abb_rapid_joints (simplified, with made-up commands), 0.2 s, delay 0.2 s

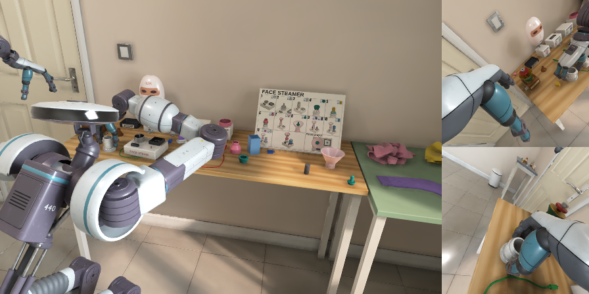R joints 134 9 -76 107 90 -67 9, 566 291 43, 0 0 -100, 0 100 0, 65, tips 21 15 153, 34 101 155, 9 101 155. L joints -33 80 132 117 102 -105 20, 447 556 275, 0 0 -100, -100 0 0, 119, tips 21 14 152, 30 -130 154, 6 -130 154. Torso joints 146. Base. Camera -417 -834 722, 79 41 -44, 47 -88 3
T_ROB_R: MoveAbsJ [134.1,9.2,-75.8,106.8,89.5,-67.0,8.6], v10, fine, tool0;
T_ROB_R: g_MoveTo 65.4;
T_ROB_R: Set_thumb [21.2,15.1,153.2];
T_ROB_R: Set_index [33.6,100.6,154.7];
T_ROB_R: Set_middle [8.9,101.4,154.6];
T_ROB_L: MoveAbsJ [-32.9,79.8,131.6,116.8,102.3,-104.7,19.6], v10, fine, tool0;
T_ROB_L: g_MoveTo 119.0;
T_ROB_L: Set_thumb [21.4,13.5,151.9];
T_ROB_L: Set_index [29.9,-129.6,153.6];
T_ROB_L: Set_middle [5.8,-130.1,154.5];
Set_torso [145.9];
Set_base [0.0,0.0,0.0];

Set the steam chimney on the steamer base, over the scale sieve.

T_ROB_R: MoveAbsJ [134.1,9.2,-75.8,106.8,89.6,-67.0,8.6], v10, fine, tool0;
T_ROB_R: g_MoveTo 55.4;
T_ROB_R: Set_thumb [21.2,19.6,153.2];
T_ROB_R: Set_index [33.6,95.3,154.7];
T_ROB_R: Set_middle [8.9,96.0,154.6];
Set_base [-0.1,-0.2,0.0];
